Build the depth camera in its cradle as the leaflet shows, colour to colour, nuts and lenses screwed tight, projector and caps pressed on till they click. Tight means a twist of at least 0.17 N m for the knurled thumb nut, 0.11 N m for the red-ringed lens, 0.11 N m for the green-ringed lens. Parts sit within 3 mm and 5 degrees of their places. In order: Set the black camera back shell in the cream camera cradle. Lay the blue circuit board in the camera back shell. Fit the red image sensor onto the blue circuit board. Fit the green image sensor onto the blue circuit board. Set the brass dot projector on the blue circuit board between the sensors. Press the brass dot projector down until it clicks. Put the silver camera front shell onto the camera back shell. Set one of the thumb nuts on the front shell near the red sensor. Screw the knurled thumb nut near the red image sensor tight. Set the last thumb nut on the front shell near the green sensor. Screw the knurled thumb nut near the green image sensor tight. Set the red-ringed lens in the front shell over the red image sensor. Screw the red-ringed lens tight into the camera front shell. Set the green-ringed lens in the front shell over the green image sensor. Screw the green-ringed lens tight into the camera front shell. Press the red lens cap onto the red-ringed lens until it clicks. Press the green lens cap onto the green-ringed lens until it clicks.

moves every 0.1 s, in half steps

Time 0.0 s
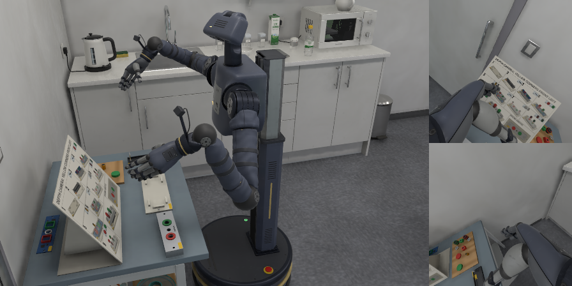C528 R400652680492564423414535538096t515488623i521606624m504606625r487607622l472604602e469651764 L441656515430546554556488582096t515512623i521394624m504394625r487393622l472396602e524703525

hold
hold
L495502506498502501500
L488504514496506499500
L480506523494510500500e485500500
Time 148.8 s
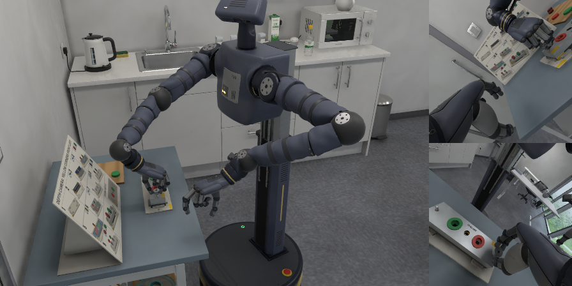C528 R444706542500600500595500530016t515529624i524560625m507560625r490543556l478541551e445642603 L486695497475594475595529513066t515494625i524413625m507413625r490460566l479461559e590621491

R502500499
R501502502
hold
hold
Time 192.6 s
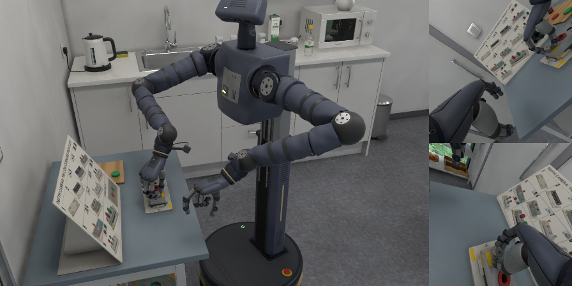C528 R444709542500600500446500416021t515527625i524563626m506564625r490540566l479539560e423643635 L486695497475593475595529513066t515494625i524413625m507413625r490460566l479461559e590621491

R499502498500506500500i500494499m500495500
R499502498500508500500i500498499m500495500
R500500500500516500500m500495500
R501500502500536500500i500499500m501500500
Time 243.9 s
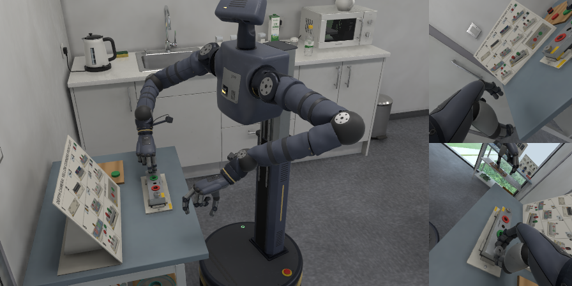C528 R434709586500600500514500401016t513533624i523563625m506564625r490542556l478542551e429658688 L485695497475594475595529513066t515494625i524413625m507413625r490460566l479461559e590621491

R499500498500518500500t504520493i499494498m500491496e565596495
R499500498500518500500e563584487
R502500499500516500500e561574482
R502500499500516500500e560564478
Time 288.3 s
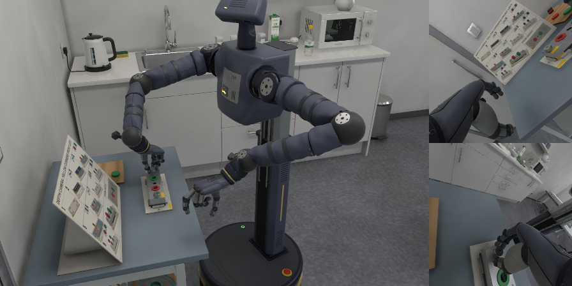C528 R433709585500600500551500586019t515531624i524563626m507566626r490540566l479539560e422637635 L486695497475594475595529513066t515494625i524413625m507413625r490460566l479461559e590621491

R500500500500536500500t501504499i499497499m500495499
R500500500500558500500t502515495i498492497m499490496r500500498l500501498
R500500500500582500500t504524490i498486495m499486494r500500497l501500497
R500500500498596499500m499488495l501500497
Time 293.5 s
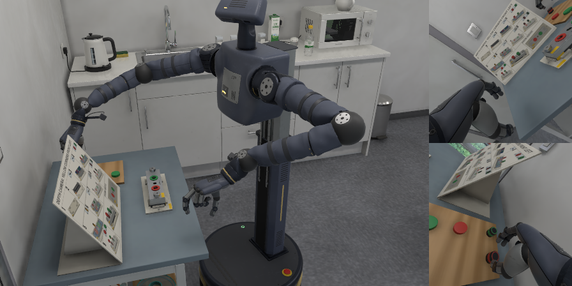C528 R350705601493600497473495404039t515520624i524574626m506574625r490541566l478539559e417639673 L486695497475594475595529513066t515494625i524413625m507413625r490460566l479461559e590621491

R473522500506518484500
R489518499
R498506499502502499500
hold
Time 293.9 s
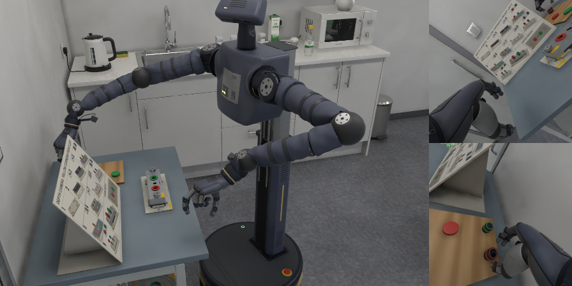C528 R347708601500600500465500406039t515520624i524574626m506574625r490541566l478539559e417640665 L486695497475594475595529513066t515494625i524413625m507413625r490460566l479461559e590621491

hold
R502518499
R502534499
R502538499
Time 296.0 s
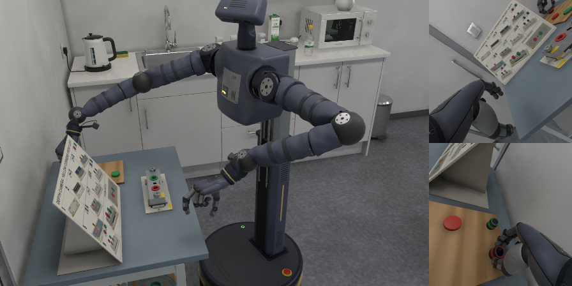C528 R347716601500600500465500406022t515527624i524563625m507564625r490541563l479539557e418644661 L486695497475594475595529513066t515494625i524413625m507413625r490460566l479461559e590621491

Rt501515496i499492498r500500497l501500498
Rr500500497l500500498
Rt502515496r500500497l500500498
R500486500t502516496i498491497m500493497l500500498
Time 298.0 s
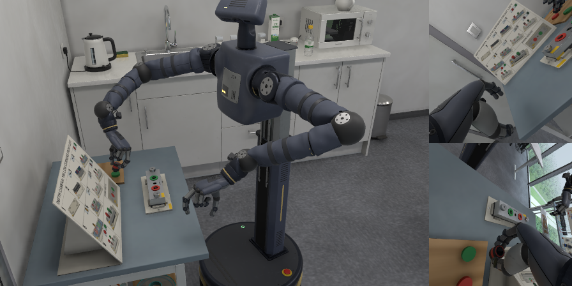C528 R401703584470592475594524474021t515527624i525563626m506564625r490543556l478541551e417637671 L486695497475594475595529513066t515494625i524413625m507413625r490460566l479461559e590621491

R573490464517430509500
R569490458519432509500t503520494r500501500
R567490453519432509500
R564492449519432507500
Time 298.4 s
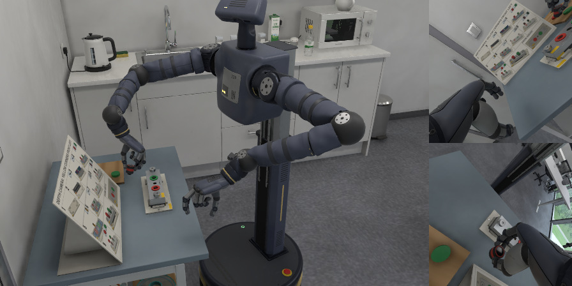C528 R416701575477594474591530527021t515527624i525563626m506564625r490543556l478541551e416634653 L486695497475594475595529513066t515494625i524413625m507413625r490460566l479461559e590621491

R564492447522432504500
R561492446523434501500
R559492447524434497500
R557494447527436494500
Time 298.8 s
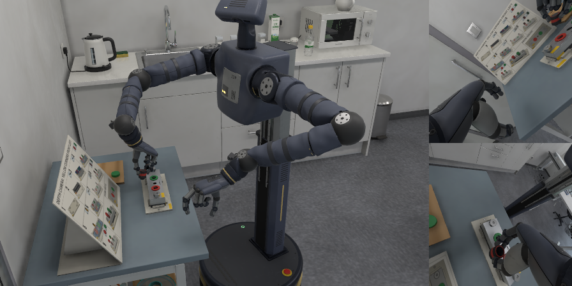C528 R430700564488597480566523572021t515527624i525563626m506564625r490543556l478541551e423632629 L486695497475594475595529513066t515494625i524413625m507413625r490460566l479461559e590621491

R555498448533438490500
R547504455530448489500
R533518469520464492500t504520494i497488496
R517522487511480497500
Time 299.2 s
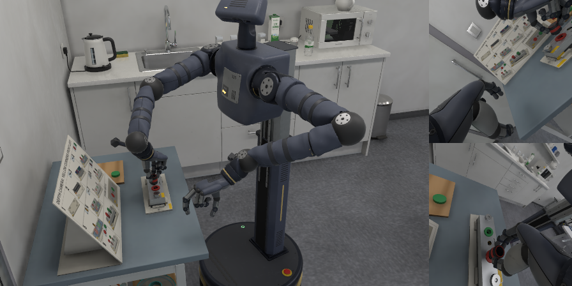C528 R440701555500600498534502594021t515527624i524563626m506564625r490543556l478541551e439633606 L486695496475594475595529513066t515494625i524413625m507413625r490460566l479461559e590621491

hold
R498504501
hold
hold
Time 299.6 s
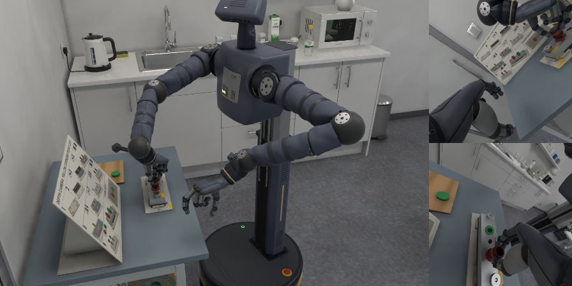C528 R441703555500600500531500595021t516527624i523563626m506564625r490543556l478541551e441635604 L485695497475594475595529513066t515494625i524413625m507413625r490460566l479461559e590621491

R502502499
R500504500
R499506502t501520494
hold
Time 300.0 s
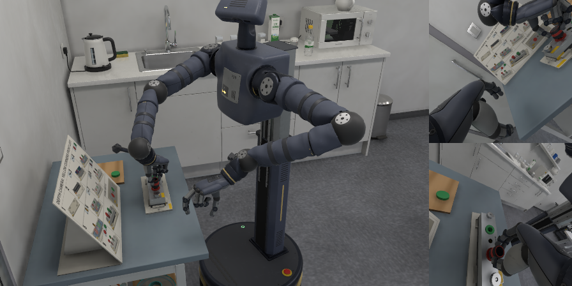C528 R441704555500600500531500595021t516527624i523563626m506564625r490543556l478541551e441635604 L486695497475594475595529513066t515494625i524413625m507413625r490460566l479461559e590621491

R500504500
R500506500
hold
hold
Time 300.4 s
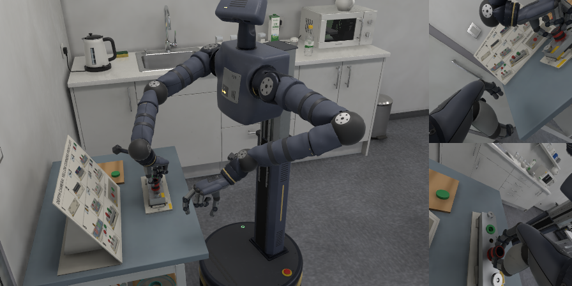C528 R441705555500600500531500595021t515527624i523563626m506564625r490543556l478541551e441636604 L486695496475594475595529513066t515494625i524413625m507413625r490460566l479461559e590621491

hold
R500502500
R500504500500502500500
R500504500500518500500
R500504500500540500500
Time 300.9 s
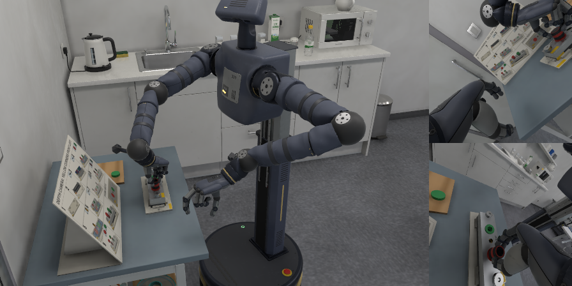C528 R441705555500600500540500592021t515527624i523563626m506564625r490543556l478541551e442636604 L486695497475593475595529513066t515494625i524413625m507413625r490460566l479461559e590621491

R500504500498566499500
R502504499498586499500
R502504499500596500500
R499504498500598500500
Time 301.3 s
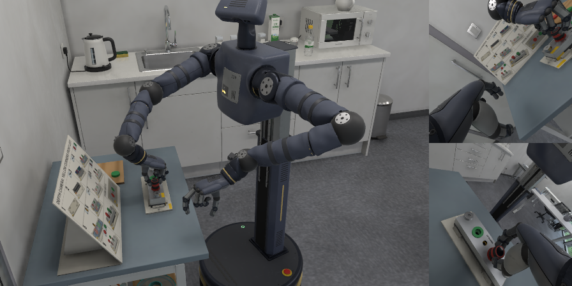C528 R441705555499600500586501551021t515527624i523563626m506564625r490543556l478541551e436639611 L486695497475594475595529513066t515494625i524413625m507413625r490460566l479461559e590621491

R499504498499598498500
R500504500498600499500
R499504498498600501500e455524599
R499504498499598498500
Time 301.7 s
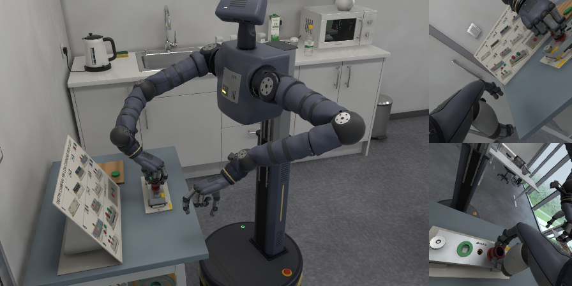C528 R441705555499600501598501482021t515527624i523563626m506564625r490543556l478541551e425643629 L486695497475594475595529513066t515494625i524413625m507413625r490460566l479461559e590621491

R498504499498598499500
R498504499498598501500
R498504501498592501500
R498504501498586499500
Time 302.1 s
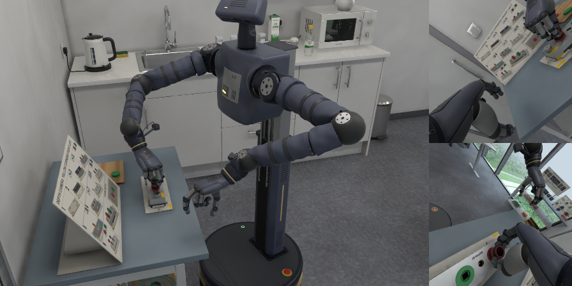C528 R441705555499600500564501424021t515527624i523563626m506564625r490543556l478541551e419643647 L486695497475593475595529513066t515494625i524413625m507413625r490460566l479461559e590621491

R500504500499566498500
R500502500499538498500
R500502500500522500500
R500504500500516500500e500506508
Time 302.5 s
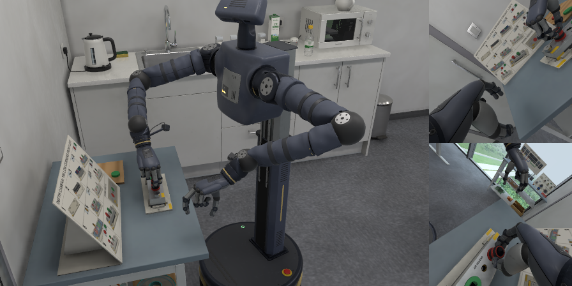C528 R441705555500600500541500409021t515527624i523563625m506564625r490543556l478541551e418640652 L486695497475594475595529513066t515494625i524413625m507413625r490460566l479461559e590621491

R500502500500516500500
R500502500500516500500m500493498e503516510
R505502496498512501500e512542511
R510500493498510501500e535598512
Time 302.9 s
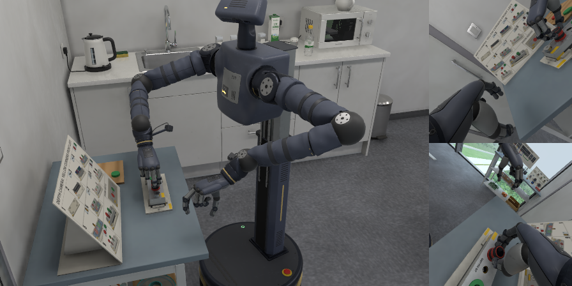C528 R441705555500600500532500405021t514526624i523562625m507563625r490543556l478541551e419644654 L485694497475594475595529513066t515494625i524413625m507413625r490460566l479461559e590621491

R501502498500516500500e558632514
R496504501500520500500e559612509
R498504501500518500500e549578504
R500502500501514502500t505522494i499490497e549566496
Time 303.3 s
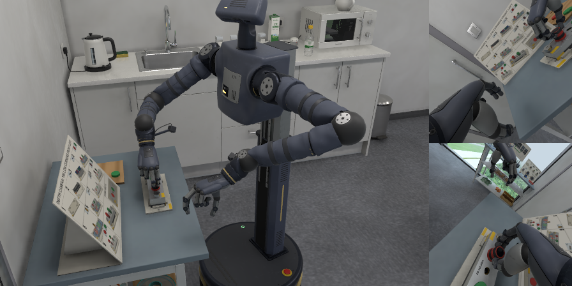C528 R441705554500600499521499402021t513526624i523561625m507563625r490543556l478541551e430666657 L486695497475593475595529513066t515494625i524413625m507413625r490460566l479461559e590621491

R498502501500516500500e561574488
R499502498500530500500e605604473
R499502498500544500500e643614455
R501504502502536499500e614576462
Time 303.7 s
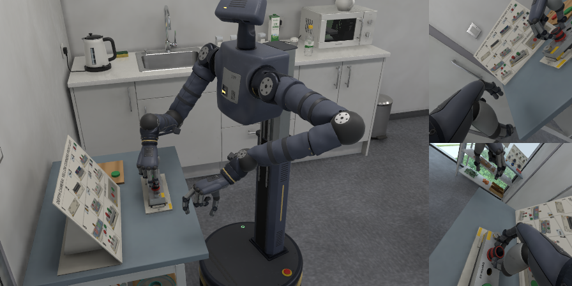C528 R441705555501600499496499400021t515527624i524562626m507563625r490543556l478541551e450686651 L486694497475594475595529513066t515494625i524413625m507413625r490460566l479461559e590621491

hold
R498504501502504501500
R498504501
hold
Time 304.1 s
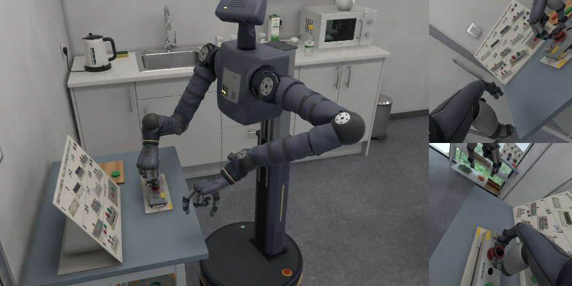C528 R441705555500600500493500400021t515527624i524562626m507564625r490543556l478541551e456690649 L486695497475594475595529513066t515494625i524413625m507413625r490460566l479461559e590621491

Rt503518495i498490497m499494498
Rt501507498i499496499m500497499
R498504501500498500500t500499500i500501500m500501500
R498504501500496500500t500498500i500502500m500502500
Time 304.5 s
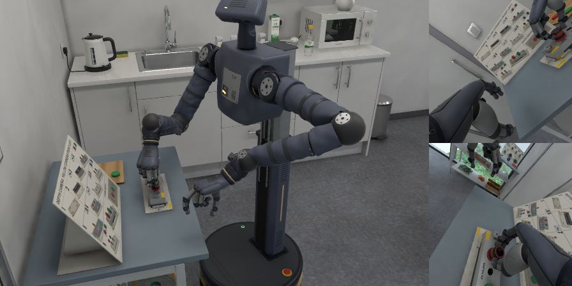C528 R441705554500600500494500400024t515525624i524563626m507564625r490543556l478541551e456690649 L486695497475594475595529513066t515494625i524413625m507413625r490460566l479461559e590621491

R499504502500494500500t500497500i500503500m500503500
R501502502500478500500t500497500i500504500m500504500
R500500500500456500500t500497500i500507500m500505500r500498503l500500502
R500500500500428500500t500499500i500505500r500497504l500499503
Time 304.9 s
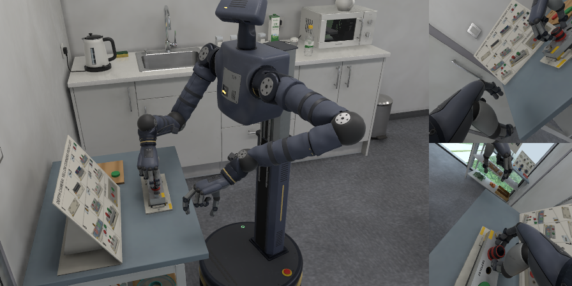C528 R441705555500600500517500401032t515522624i524570626m507569626r490542557l478541552e453688649 L486695497475594475595529513066t515494625i524413625m507413625r490460566l479461559e590621491

R500500500500404500500r500498507l501498506
R500500500500392500500t500501500e432434462
R500498500499390498500i499500500r500499503l500500503
R498498501499390498500r500500502l500500502e449420434
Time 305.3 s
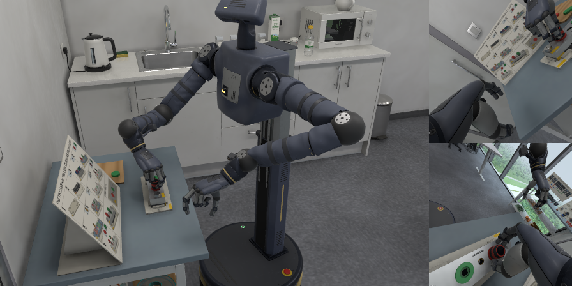C528 R441706555500600500582500443033t515523624i524571626m507571626r490540563l478540557e441675641 L485695497475594475595529513066t515494625i524413625m507413625r490460566l479461559e590621491

R504498499499390498500r500500502l500500502e452406425
R500498500500390500500r500500502e461392418
R499498502500390500500r500500502e481396410
R498498501500390500500e505404405
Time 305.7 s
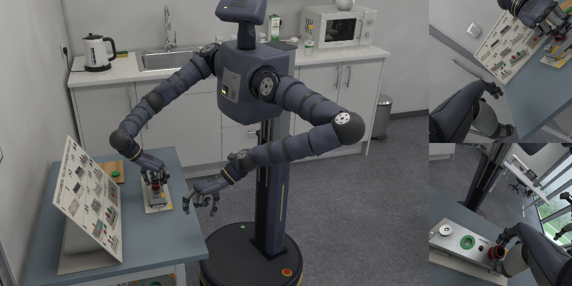C528 R441706555500600499598500521033t515523624i523571626m507571626r490540566l478540559e433654624 L486695497475594475595529513066t515494625i524413625m507413625r490460566l479461559e590621491

R500498500502390499500e526412405
R500498500501392502500
R498498501500392500500
R501500502502408499500
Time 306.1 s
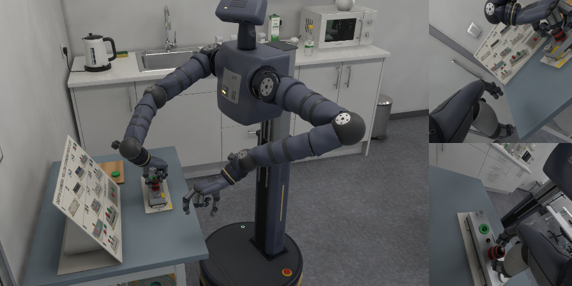C528 R441705555500600500554500584033t515523624i523571626m507571626r490540566l478540559e440641608 L486695496475594475595529513066t515494625i524413625m507413625r490460566l479461559e590621491

R501500502500430500500
R500502500500458500500
hold
hold
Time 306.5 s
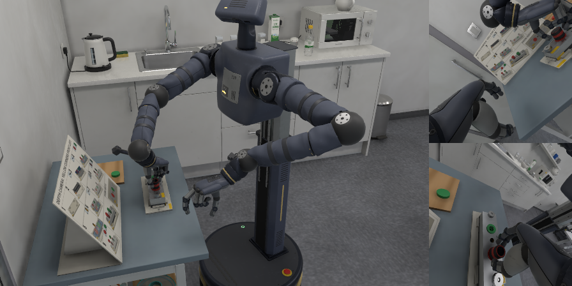C528 R441705555500600500531500595033t515523624i523571626m507571626r490540566l478540559e442640604 L486695497475594475595529513066t515494625i524413625m507413625r490460566l479461559e590621491

hold
Rt500505500i500493500m500494500
R501500502500502500500
R501500502500504500500t500505500i500493500m500494500
R500500500500506500500t500499500i500493500m500494500
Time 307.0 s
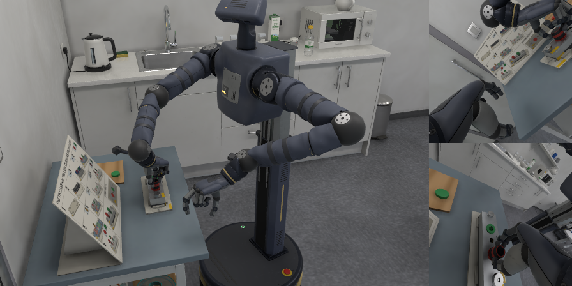C528 R441705555500600500532500595025t515526625i524565626m507566626r490540566l478540559e442640605 L486695497475594475595529513066t515494625i524413625m507413625r490460566l479461559e590621491

R500500500500508500500t500505499i500496499m500497499
R500500500500516500500t501513496i499493497m499494497r500500497l501500498
R499500498498536501500t502521494i498491496m499492496
R499500498498558501500t503521494i498491497m499491496r500500497l501500497
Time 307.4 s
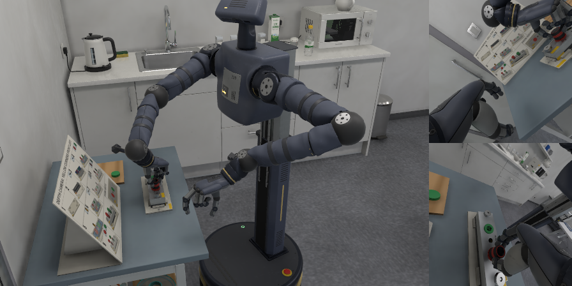C528 R441705555500600500546500589022t514527624i524564625m506564625r490540564l479540558e441641606 L486695497475594475595529513066t515494625i524413625m507413625r490460566l479461559e590621491

R500500500500580500500i498489497m500490496r500500497
R502500499500596500500r500500497l500500498
R500500500500604500500r500500497l500500498e449512572
R500500500500606500500r500500497l500500498
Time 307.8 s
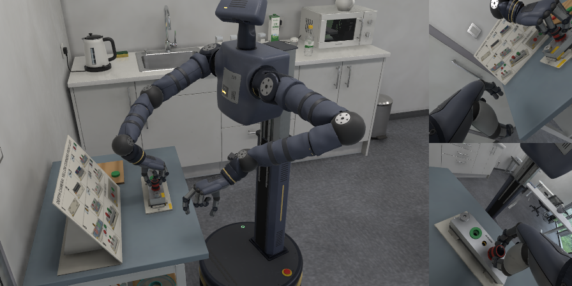C528 R441705555499600500591500541021t515528624i524564626m507564625r490540561l479540555e434644616 L486695497475594475595529513066t515494625i524413625m507413625r490460566l479461559e590621491

R500500500500606500500
R500500500498606501500r500501497l500501498
R500500500498606501500
R500500500498606499500
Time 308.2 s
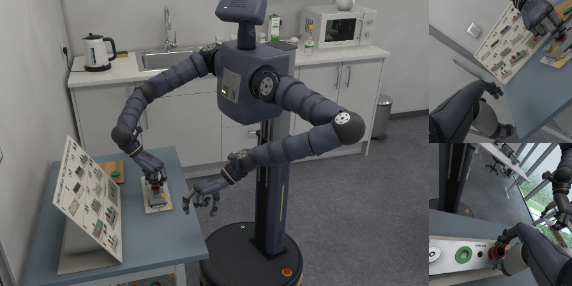C528 R441706555499600501593501464021t515528624i524564626m507564625r490541558l479540553e424647637 L486695497475594475595529513066t515494625i524413625m507413625r490460566l479461559e590621491

R500500500498600499500r499501499l500501498
R500500500499592498500
R499500498499570498500
R499498498498544501500r500502499
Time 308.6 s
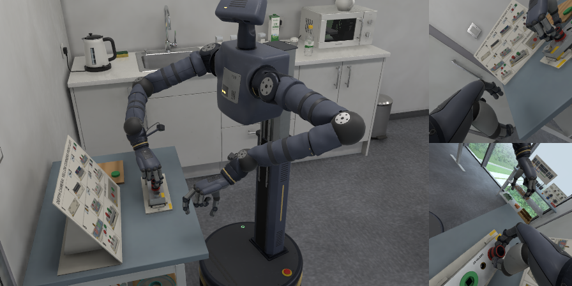C528 R441706555500600500552500415021t515528624i524564626m507564625r490542557l478541551e420647652 L486695497475594475595529513066t515494625i524413625m507413625r490460566l479461559e590621491

R500498500498528501500
R500500500500522500500e502510512
R499500498500522500500
R502500499500522500500e511530509
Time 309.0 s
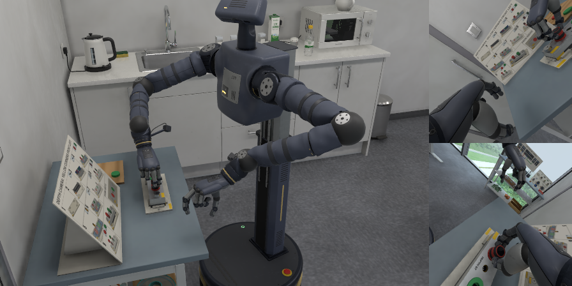C528 R441706555500600500535500406021t515527624i524563626m507564625r490543556l478541551e420648655 L486695497475594475595529513066t515494625i524413625m507413625r490460566l479461559e590621491

R503498497500520500500e526558509
R507496494500518500500e554606505
R501498498501520502500e579628499
R500500500500524500500e586616493
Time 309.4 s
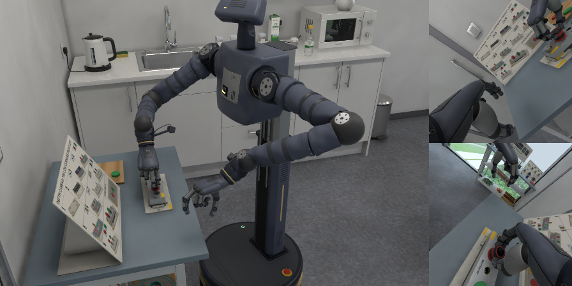C528 R441705554500600500523500403021t514526624i523562626m507563625r490543556l478541551e430667656 L485695497475594475595529513066t515494625i524413625m507413625r490460566l479461559e590621491

R501498498500532500500e610614475
R499498498501542502500e642618457
R499500502500538500500i499491497m499493497e621584459
hold
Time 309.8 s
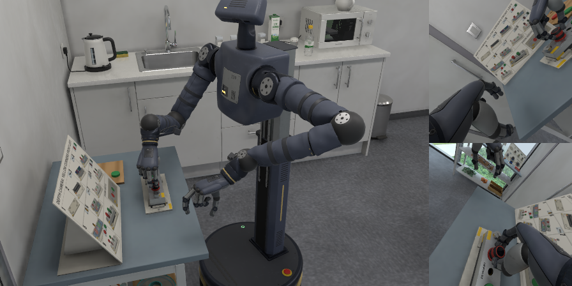C528 R441705555501600499495499400021t514527624i524563626m506563625r490543556l478541551e455689650 L486695497475594475595529513066t515494625i524413625m507413625r490460566l479461559e590621491

R500500500502504501500
hold
hold
Rt501510498i499495499m500496499
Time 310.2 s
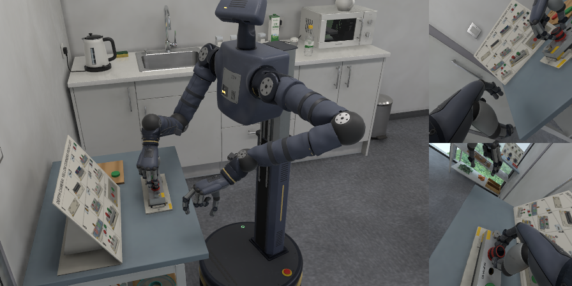C528 R441705555500600500493500400021t515527624i524563626m506564625r490543556l478541551e456690649 L486695497475594475595529513066t515494625i524413625m507413625r490460566l479461559e590621491

R500500500500498500500t500499500i500499500m500501500
Rt500498500i500502500m500502500
R501500502500496500500t500497500i500503500m500503500
R501500502500482500500t500497500i500504500m500504500
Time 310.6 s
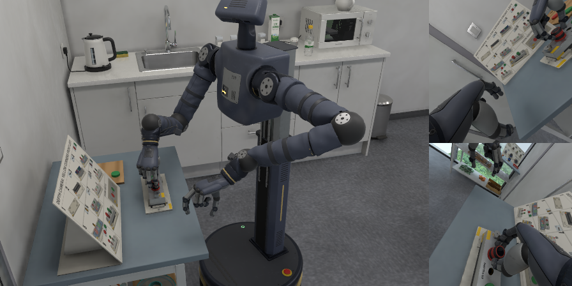C528 R441705555500600500495500400026t514524624i524565626m506566625r490543556l478541551e456689649 L486695497475594475595529513066t515494625i524413625m507413625r490460566l479461559e590621491

R500500500500460500500t500497500i500506500m500505500r500498502l500499502
R500502500500434500500t500499500r500497504l500499503
R500500500500408500500r500498506l501498506
R500500500500394500500l500500504e433438466
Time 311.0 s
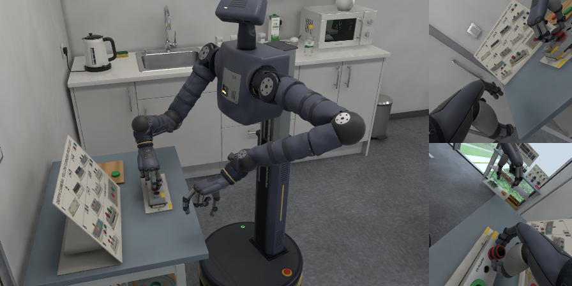C528 R441706555499600501540501408033t514522624i524571626m506571626r490540560l478540554e448684647 L486695497475594475595529513066t515494625i524413625m507413625r490460566l479461559e590621491

R500498500499390498500t501501500r500500503l500500502
R501498502499390498500r500500502l500500502e449424436
R502498501499390498500r500500502e450408425
R500500500500390500500r500500502e457394421
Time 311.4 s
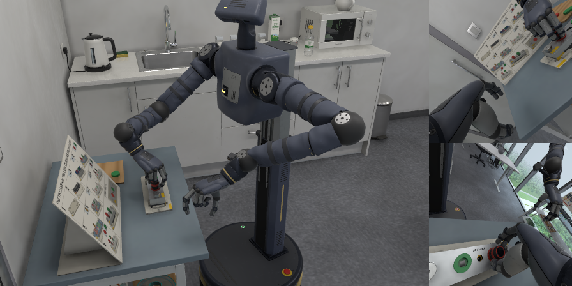C528 R441706555500600500594500466033t515523624i524571626m506571626r490540563l478540557e436667634 L486695497475593475595529513066t515494625i524413625m507413625r490460566l479461559e590621491

R500500500500390500500r500500502l500500502e477394411
R498498501502390499500r500500502e503400405
R500498500502390499500l501500501e524410405
R498498501500390500500e535432416
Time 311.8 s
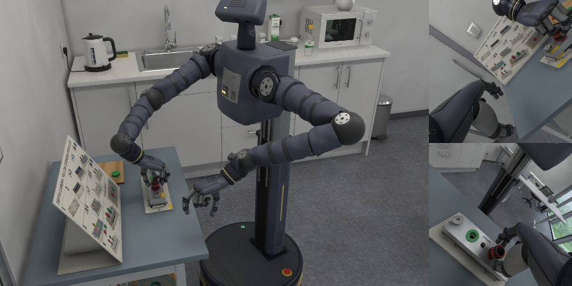C528 R441706555500600500589500546033t515523624i524571626m506571626r490540566l478540559e435646615 L486695496475594475595529513066t515494625i524413625m507413625r490460566l479461559e590621491

R499498502500392500500
R501500502500404500500
R500500500500424500500
R500500500501452502500
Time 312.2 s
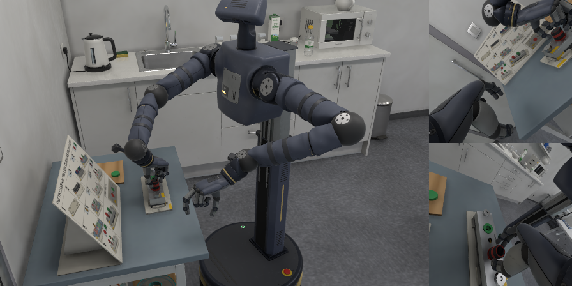C528 R441705555500600499539500592033t515523624i524571626m506571626r490540566l479540559e441639605 L486695497475594475595529513066t515494625i524413625m507413625r490460566l479461559e590621491

hold
hold
Rt500501500i499497500m500499500
Rt500505500i499493500m500495500
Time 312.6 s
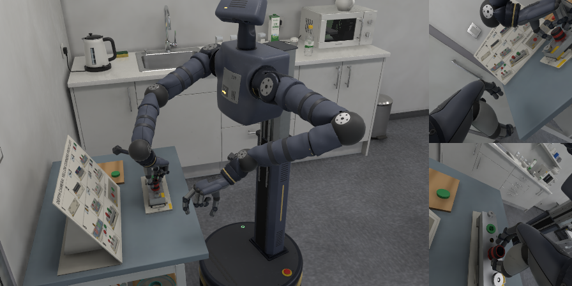C528 R441705555500600500531500595032t515523624i524571626m506571626r490540566l479540559e442639605 L486695497475594475595529513066t515494625i524413625m507413625r490460566l479461559e590621491

R500500500500502500500
R500500500500504500500t500505500i500493499m500495500
R501500502500506500500t500499500i500498499m500495500
R501500502500508500500m500494500
